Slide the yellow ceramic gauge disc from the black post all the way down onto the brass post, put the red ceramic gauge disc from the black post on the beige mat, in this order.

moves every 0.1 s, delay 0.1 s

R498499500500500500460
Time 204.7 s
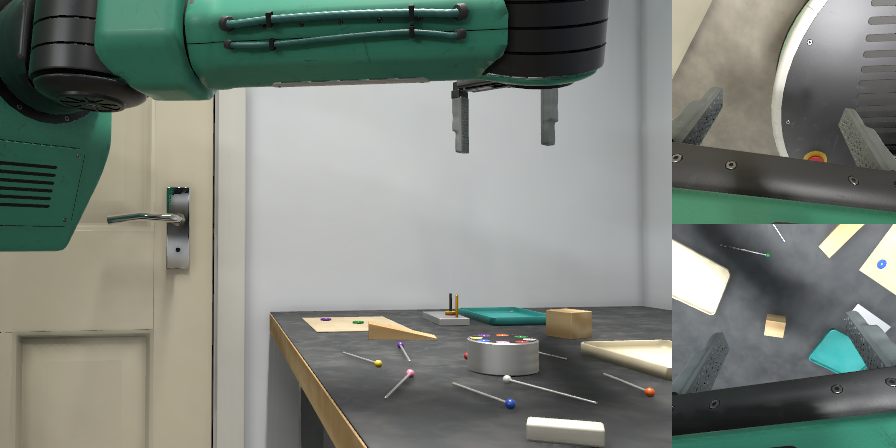C499 R553471469500600500423500564110e541454385 L347647491505600507561502421110e291526448

R498499501500504500460
R498500503500510500460e500493499 Le500500500
R498502505500515500460e499488499 L499500500
R497503507500518500460e500485499 Le500500500
R497505510500519500480e500487502
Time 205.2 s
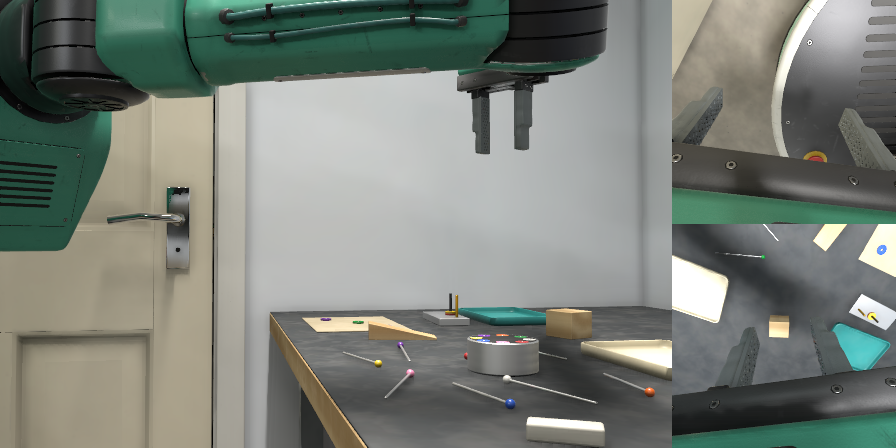C499 R553472470500600499432500573049e541452385 L347647491505600507561502421110e292527448

R497506512500520500500e501491507
R497507515500519500500e502498511
R496508517500519500500e502499512
R495510520500519500500e502501514
R495510521500519499500e503504518
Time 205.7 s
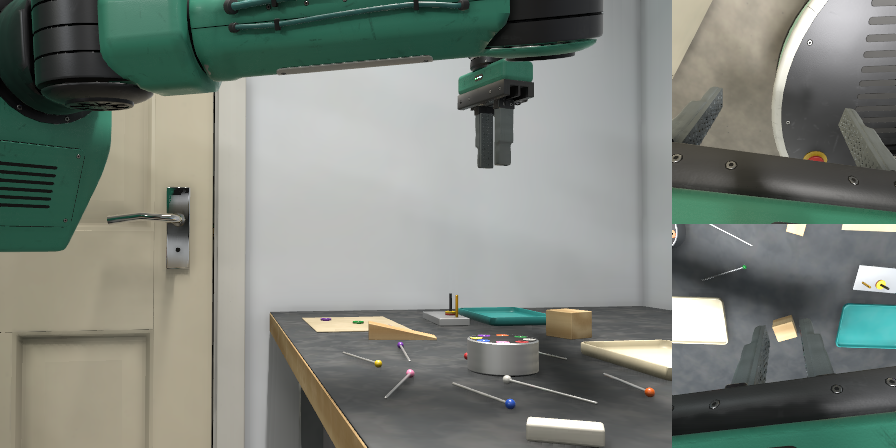C499 R552476478499600499465501594029e542448389 L347647491505600507561502421110e292527448

R495511523500519499500e503506520
R495513524501520500500e502503519
R496514523501520500500
R496511523500519500500
R495511523500519500500
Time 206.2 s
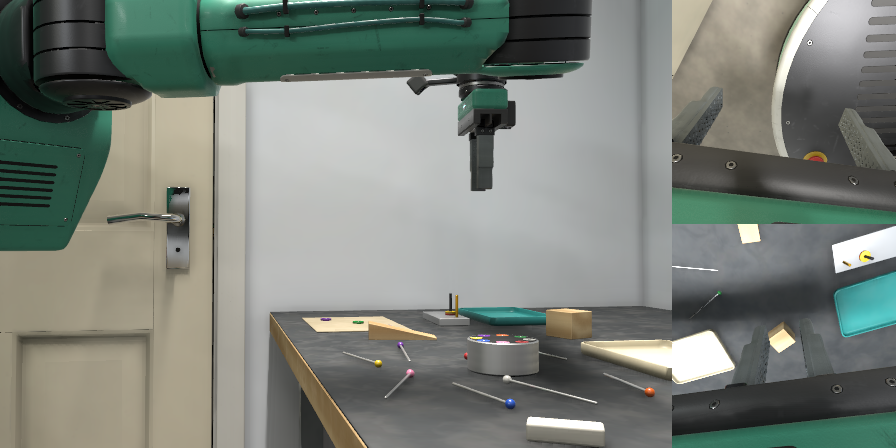C499 R550483490500600500501500600029e543450399 L347647491505600507561502421110e292527448

R495513523500519500500
R495513523500519499500
R495513524500519499500
R495513523501519500500
R496513522501519500500
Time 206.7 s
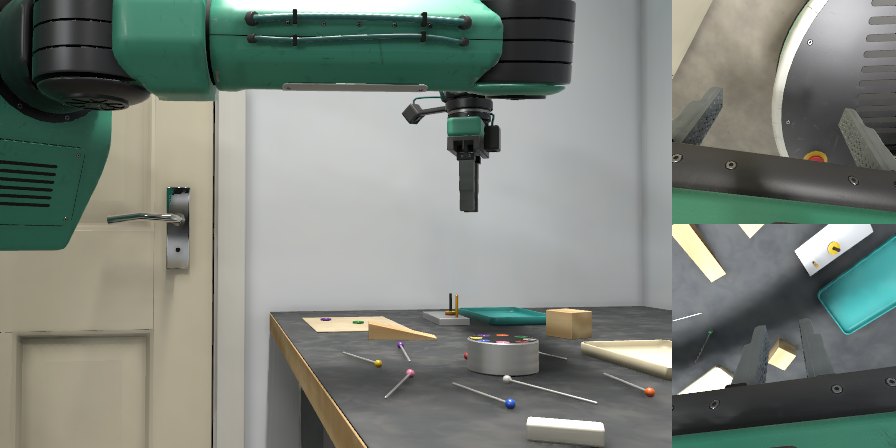C499 R548491503500600499535501594029e543452410 L347647491505600507561502421110e292526448

R496514522500519500500
R496515522500519500500
R495516521500519500500
R495516520500519499500
R496517519500519499500
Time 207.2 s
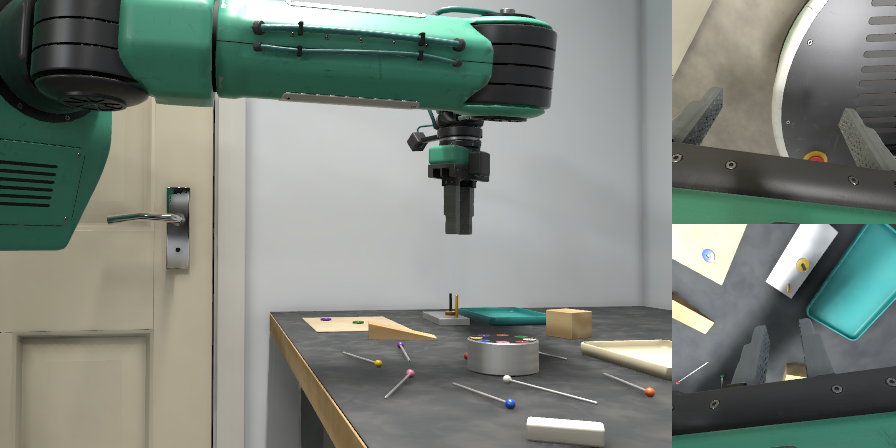C499 R546499514499600499565501576029e542456421 L347647491505600507561502421110e292526448

R497518517501520500500
R497518515501519500500
R498517512500519499500
R497516509500519499500
R498514506500519500500
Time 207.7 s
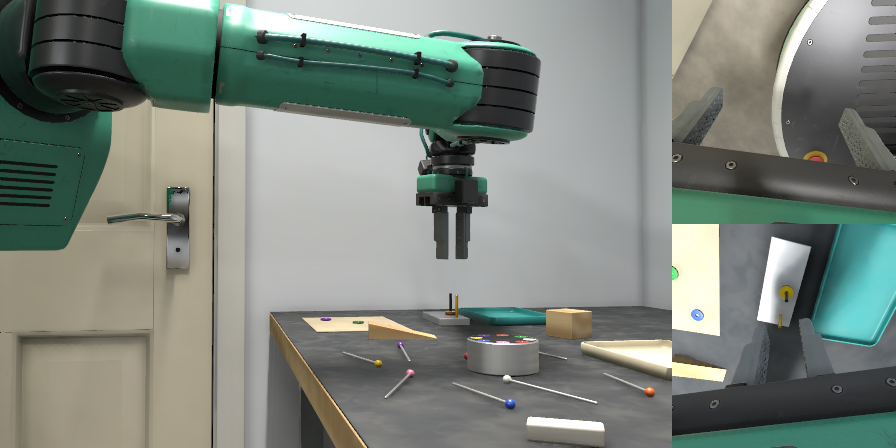C499 R545508522500600499586501551029e540460429 L347647491505600507561502421110e292526448

R499512503500519500500
R499510502500519500500
R499507501501517500500
R499504500501513500500
R499502499500508500500
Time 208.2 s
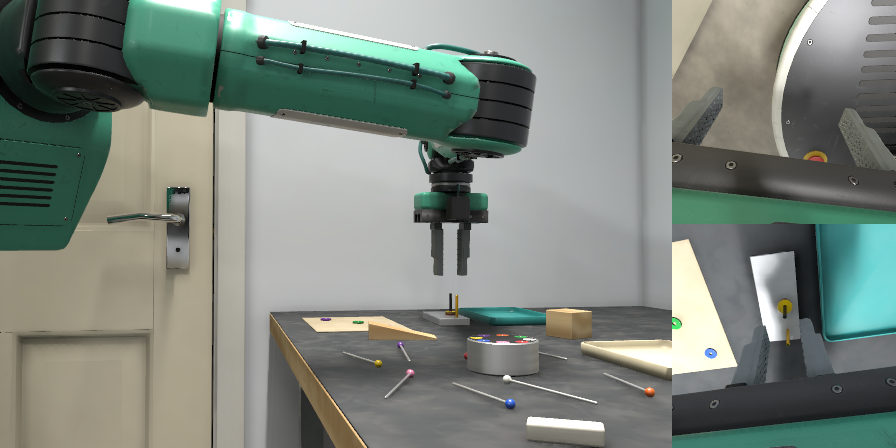C499 R545515524499600500598501519029e539464431 L347647491505600507561502421110e292526448

hold
hold
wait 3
R498497499
hold
hold
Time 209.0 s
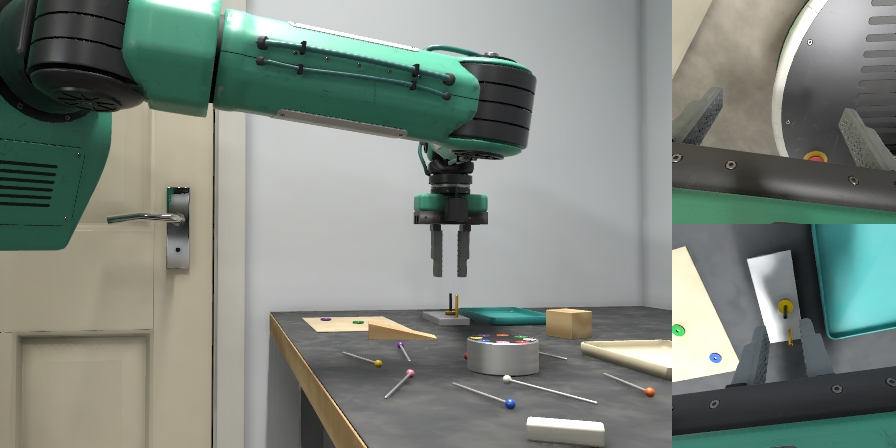C499 R544515524499600500599501512029e539464431 L347647491505600507561502421110e292526448

hold
R500504499
R500509499
R500516499
R500520500
R500523500
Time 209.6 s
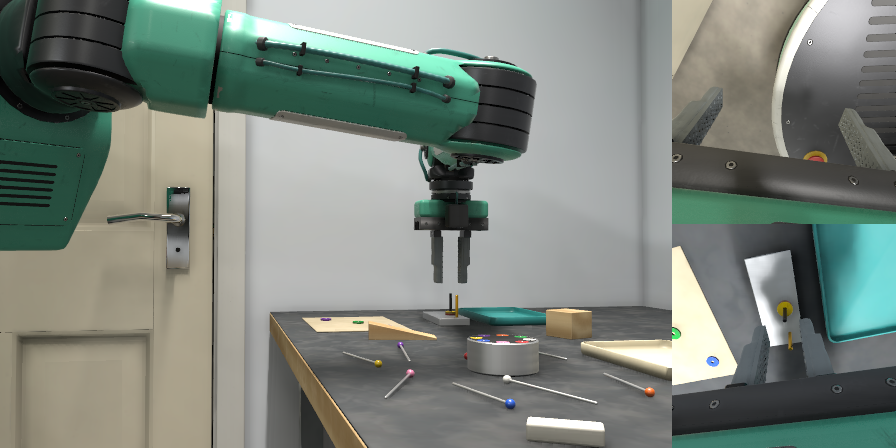C499 R545519524499600500599501512029e539466431 L347647491505600507561502421110e292526448

R500522500
R499518499
R499511499
R499506499
hold
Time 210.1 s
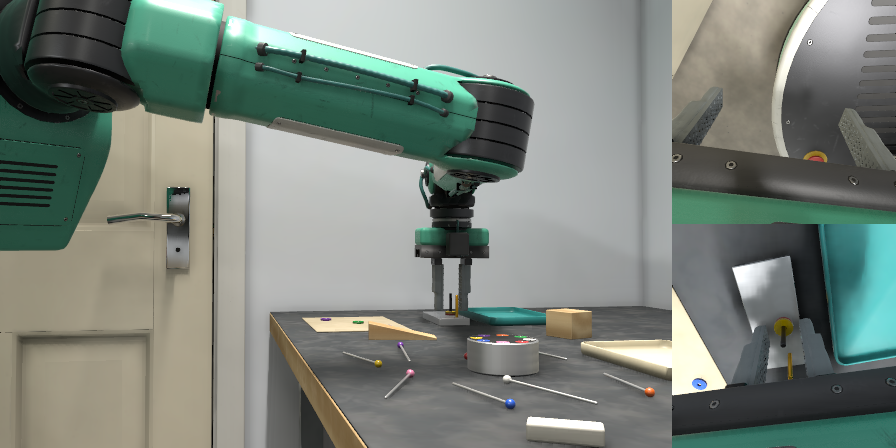C499 R545529524499600500599501512029e538470431 L347647491505600507561502421110e292526448

R499500500
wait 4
R499498499
hold
hold
hold
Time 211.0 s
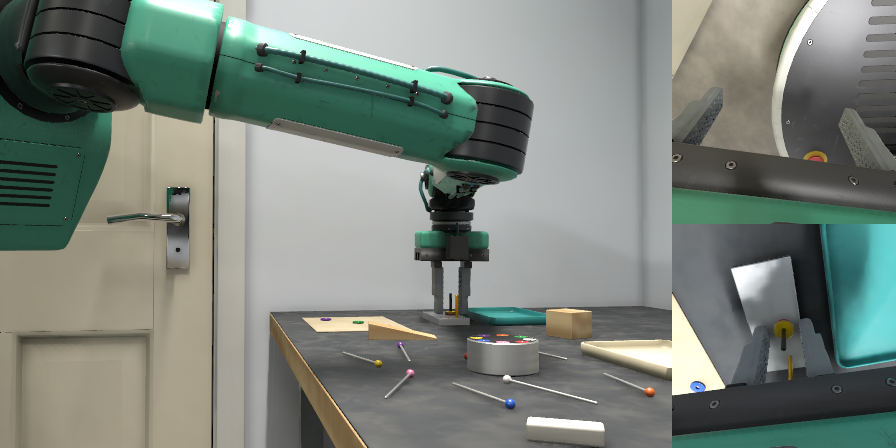C499 R545530524499600500599501512029e538470431 L347647491505600507561502421110e292526448

R500499500500500499482
hold
R499499500500500500500
hold
hold
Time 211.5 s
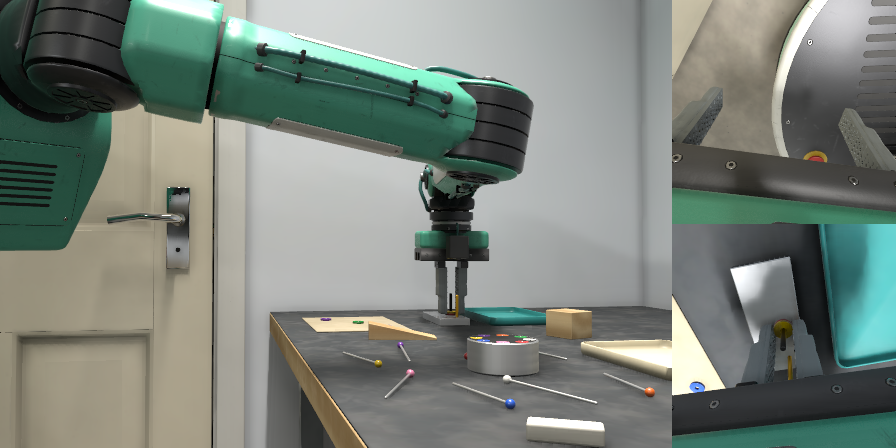C499 R545530524500600500599500512017e538470431 L347647491505600507561502421110e292526448

hold
R499495499e501495500
R499491499
R499486500
R499484500
R499482500
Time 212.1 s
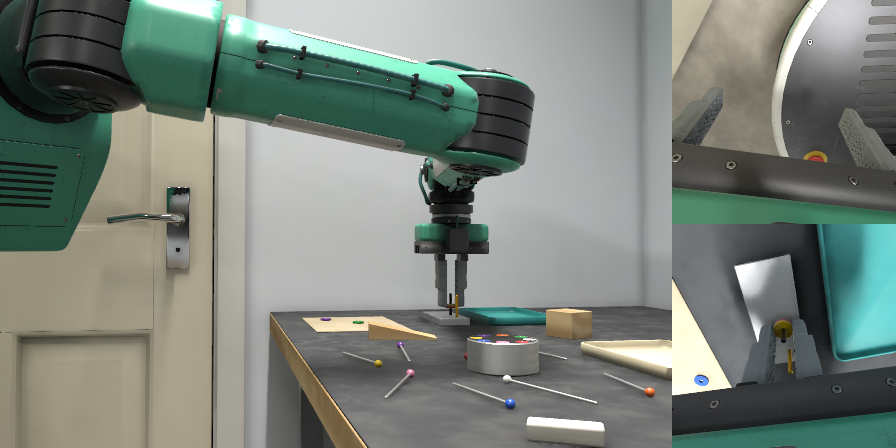C499 R545526524500600500599500513017e539468431 L347647491505600507561502421110e292527448

R499483499
R500487496
R500492493
R501496486
R501498481
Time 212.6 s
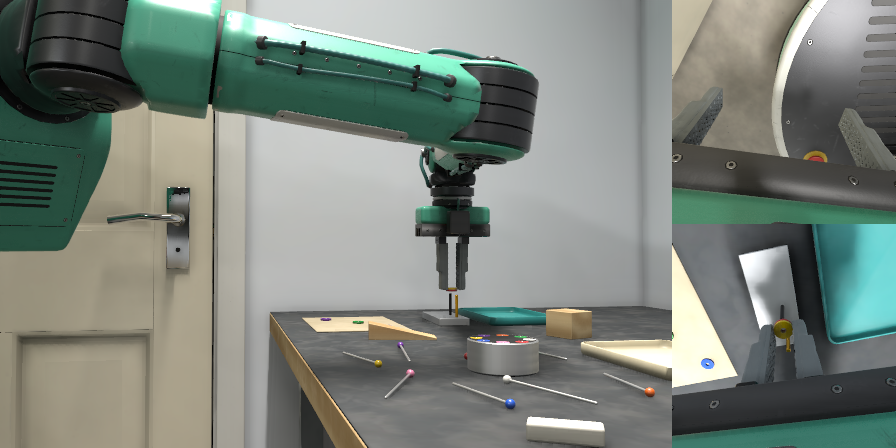C499 R545520522500600500599500512017e539465429 L347647491505600507561502421110e292527448

R501501481
R500502486
R500502493
hold
R499500500
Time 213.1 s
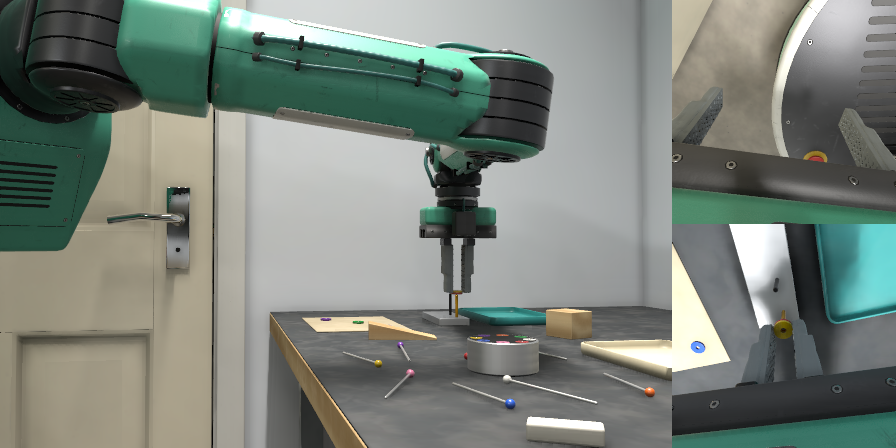C499 R546521515500600500599500512017e541466422 L347647491505600507561502421110e292527448

hold
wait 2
R499497499
R499496500
R499496502
R498496505
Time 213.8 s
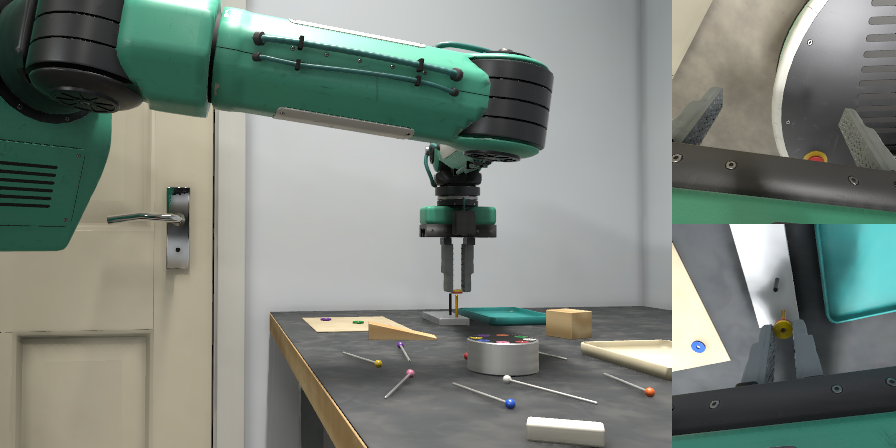C499 R546521515500600500599500512017e541466422 L347647491505600507561502421110e292527448

R498497510
R497498514
R497499516
R497500514
R497501509
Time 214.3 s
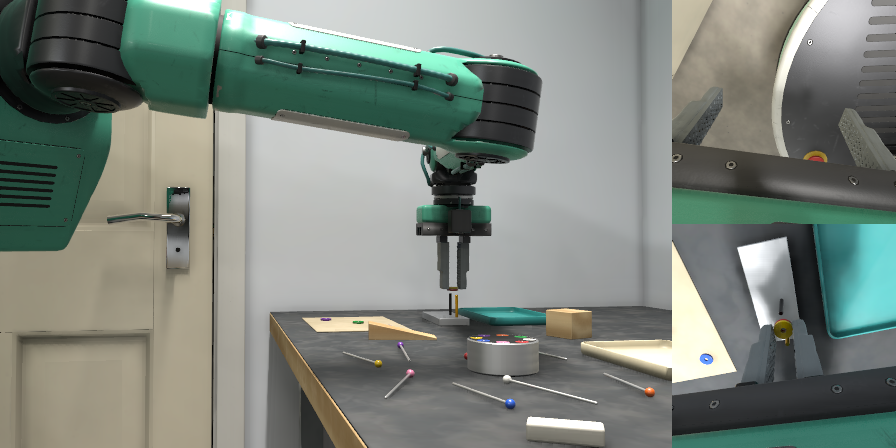C499 R545520522499600500599501513017e540465428 L347647491505600507561502421110e292527448

R498501505
R499500502
hold
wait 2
R500500499
hold
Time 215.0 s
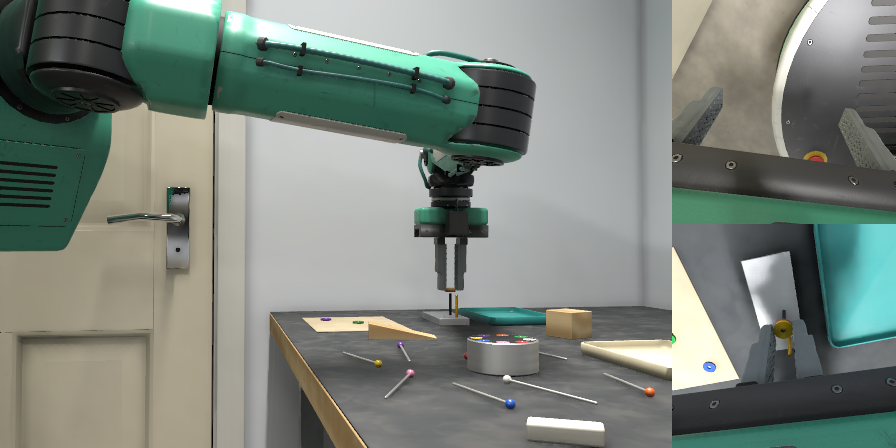C499 R545521524500600500599500512017e539466431 L347647491505600507561502421110e292527448

R500501499
R499501500
R499501500
hold
R499500499
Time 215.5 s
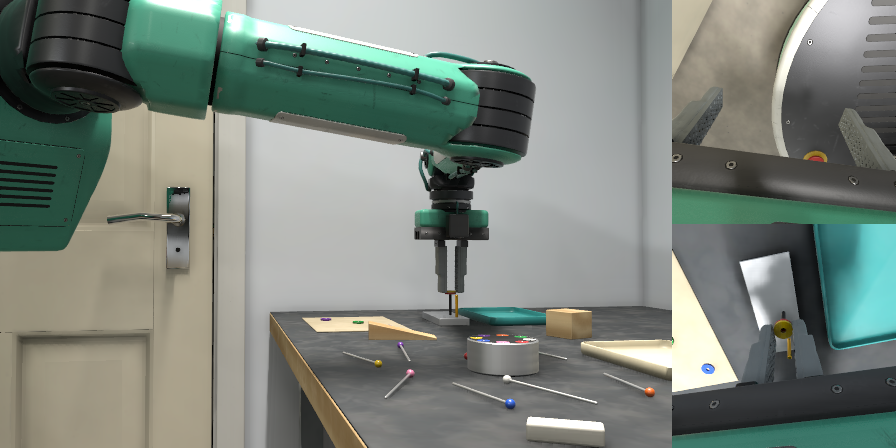C499 R545522524500600500599500512017e539466431 L347647491505600507561502421110e292527448

R499500499
hold
hold
R499502500
R499505500
R499509499
